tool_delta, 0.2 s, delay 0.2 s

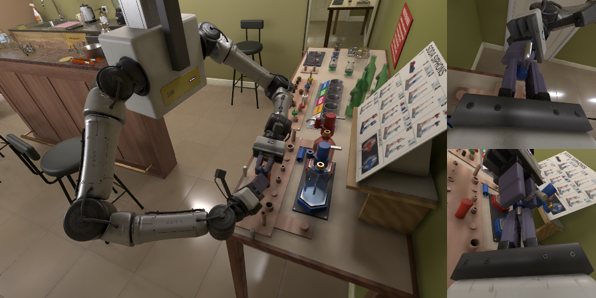R 58 545 481, 69 -4 73, 41 -81 -43, 7. L 64 530 514, -40 27 -88, -91 -7 40, 18. Base. Camera 751, -7 65 76, 99 10 0

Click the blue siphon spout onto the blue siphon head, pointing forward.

R501499500500500500516 L500499500500500500493 B500500500
